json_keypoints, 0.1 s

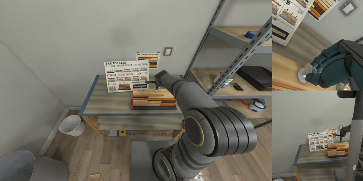R 495 2 236, 5 0 -100, 94 -34 5, 10, tips 13 25 105, 18 48 106, 4 47 105. Base. Head 0 47. Camera 19 159 712, 68 0 -73, 0 -100 0
{"arm": {"points": [489.6, 2.4, 355.9, 481.2, 7.1, 235.3, 509.5, -3.0, 236.7], "thumb": [13.0, 25.0, 104.6], "index": [17.5, 48.4, 105.5], "middle": [3.8, 46.9, 105.3]}, "base": [0.0, 0.0, 0.000], "head": [0.000, 0.819]}

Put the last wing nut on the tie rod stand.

{"arm": {"points": [489.8, 2.4, 352.2, 486.2, 5.4, 231.9, 505.0, -1.3, 232.8], "thumb": [13.0, 30.1, 102.9], "index": [17.6, 44.3, 104.5], "middle": [3.9, 45.0, 104.5]}, "base": [-0.1, 0.0, 0.000]}
